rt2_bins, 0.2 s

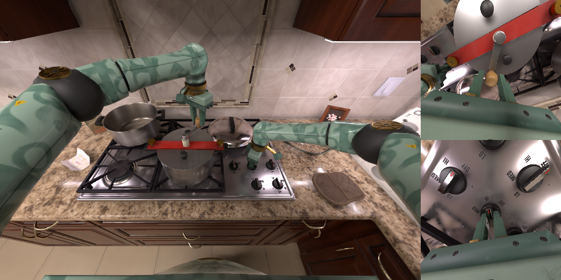R 513 -202 35, 0 1 -100, -86 51 0, 13. L 554 48 263, 0 0 -100, 63 77 0, 31. Base. Head 0 45. Camera 111 1 597, 71 0 -71, 0 -100 0

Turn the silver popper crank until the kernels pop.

0 128 128 128 128 128 128 255 108 114 128 128 128 47 183 128 128 128 128 128
